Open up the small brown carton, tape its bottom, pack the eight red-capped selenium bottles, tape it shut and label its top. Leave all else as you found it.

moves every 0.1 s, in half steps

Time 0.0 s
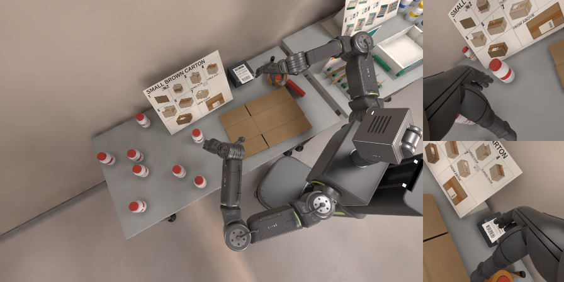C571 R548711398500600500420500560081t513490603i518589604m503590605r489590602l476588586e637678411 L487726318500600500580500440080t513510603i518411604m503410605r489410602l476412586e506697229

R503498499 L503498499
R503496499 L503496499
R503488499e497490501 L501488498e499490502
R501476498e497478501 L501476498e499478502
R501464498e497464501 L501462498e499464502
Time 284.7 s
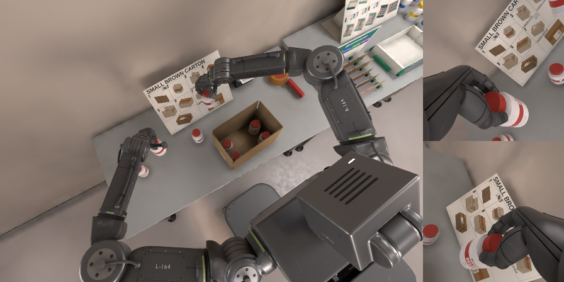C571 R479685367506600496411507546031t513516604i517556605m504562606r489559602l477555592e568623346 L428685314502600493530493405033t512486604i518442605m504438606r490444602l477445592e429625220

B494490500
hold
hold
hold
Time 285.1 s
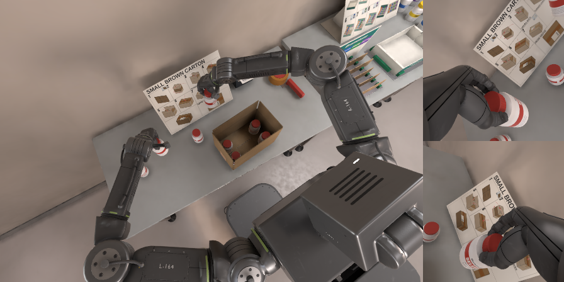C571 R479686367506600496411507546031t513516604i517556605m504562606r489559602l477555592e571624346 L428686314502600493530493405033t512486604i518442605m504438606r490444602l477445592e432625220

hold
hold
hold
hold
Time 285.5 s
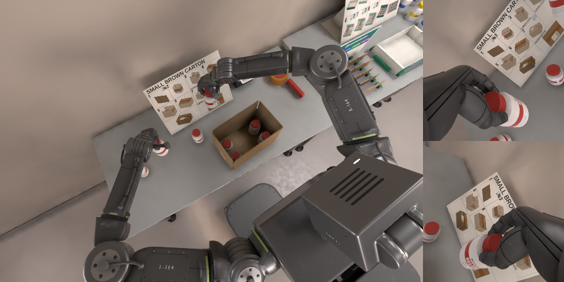C571 R480685366506600496411507546031t513516604i517556605m504562606r489559602l477555592e571623346 L429685314502600493531493405033t512486604i518442605m504438606r490444602l477445592e432625220

hold
hold
hold
Rt500523494i500492498
hold
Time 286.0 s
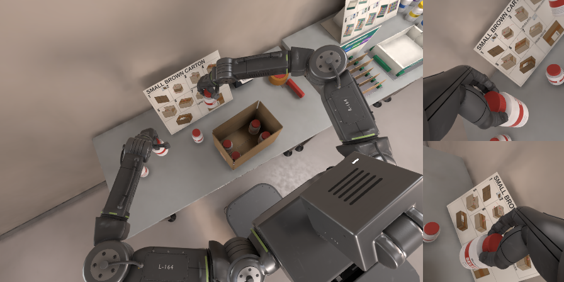C571 R480685366506600496411507546031t513516604i518556605m504562606r489559602l477555592e571623346 L429685314502600493530493405033t512486604i518442605m504438606r490444602l477445592e432625220

hold
R545498502500504500500 L540498510
R587498504500508500500 L577498522500498500500
R626498507500512500500 L611498531500496500500
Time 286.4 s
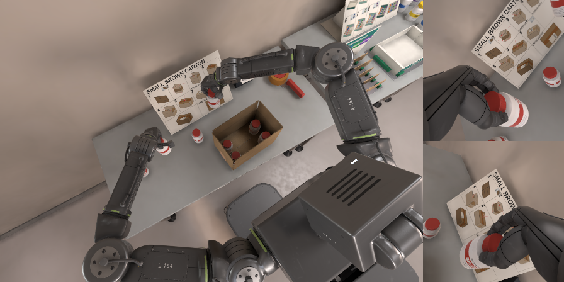C571 R486685367506600497412507548031t513516604i518556605m504562606r489559602l477555592e575622347 L434686315502600493531493405033t512486604i518442605m504438606r490444602l477445592e432625221

R643498510500514500500e624476515 L627496535e511476563
R647498510500514500500e625480509 L631496535500496500500e516474570
R647498507500514500500e627486501 L629498534500496500500e520474577
R645500506498514499500e630496496 L625500534e523478583
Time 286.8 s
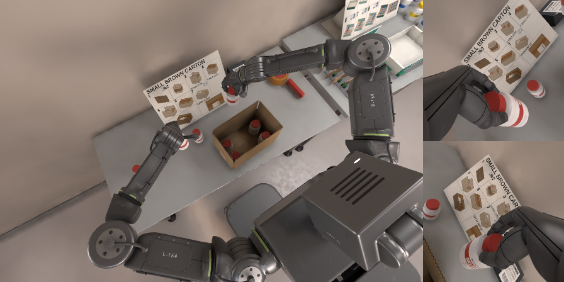C571 R505685368505600497416506553031t513516604i518556605m504562606r489559602l477555592e595619348 L451685320502600493533493406033t512486604i518442605m504438606r490444602l477445592e434621231

R643500505498514499500e633508490 L625500534500496500500e529480589
R645500506498514499500e636528485 L627498535e533482593
R645500506499516497500e638538477 L629498534500496500500e540482595
R647498507499516497500e636542467 L629498534e547484598
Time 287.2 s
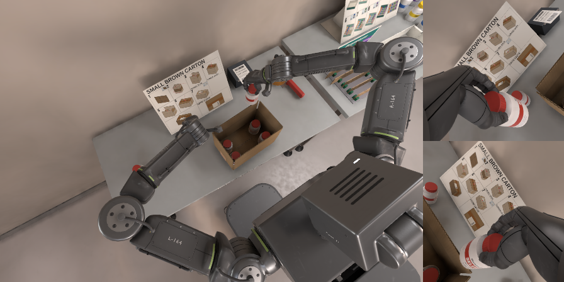C571 R529686369505600496421506560031t513516604i518556605m504562606r489559602l477555592e616621346 L473685326502600493535493407033t512486604i518442605m504438606r490444602l477445592e439618244

R646498509499514497500 L627498535501496498500e554486598
R644498508498514499500e631556448 L625500534e560492599
R642500507501514498500 L625500534501496498500e565494597
R642500507501514498500 L625500534e574494595
